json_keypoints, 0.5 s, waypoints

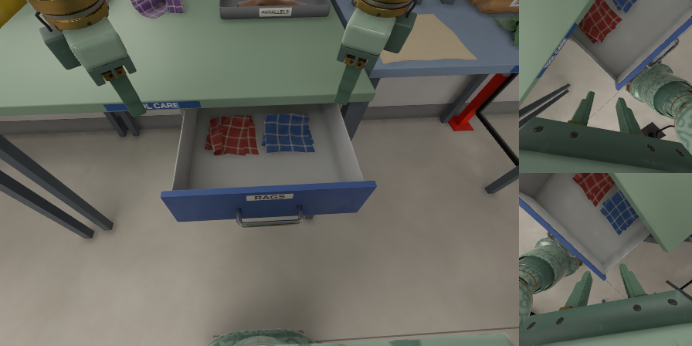R 507 -166 1021, 10 -1 -100, 86 -50 9, 50. L 487 174 1026, 9 0 -100, -85 -51 -8, 40. Base. Head -3 56. Camera 175 -5 1270, 56 -3 -83, -5 -100 0
{"right": {"points": [495.0, -165.2, 1140.7, 476.8, -149.0, 1018.1, 537.0, -183.5, 1024.4]}, "left": {"points": [476.3, 174.0, 1145.3, 461.7, 158.7, 1023.4, 513.0, 189.5, 1028.2]}, "base": [0.0, 0.0, 0.000], "head": [-0.053, 0.979]}

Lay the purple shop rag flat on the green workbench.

{"right": {"points": [496.4, -163.5, 1140.7, 478.1, -147.6, 1018.1, 538.2, -182.1, 1024.4]}, "left": {"points": [477.2, 175.0, 1145.0, 462.2, 159.5, 1023.1, 513.9, 190.9, 1027.9]}, "base": [28.2, 60.8, 0.000]}
